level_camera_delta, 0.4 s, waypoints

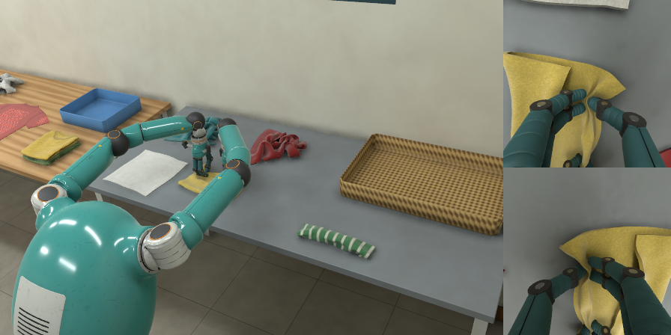R -179 1135 1590, -1 100 1, -50 0 -87, 0, tips 0 -8 143, 12 9 145, -12 9 145. L -296 1135 1658, 1 100 1, 50 -1 87, 1, tips 0 9 143, 12 -9 145, -12 -9 145. Base. Camera 1153, -5 56 82, 100 10 0

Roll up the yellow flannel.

R500475499503500498500t500518490i500484493m500486494 L498476498503500498499t500480489i500515493m500515494 B500500500
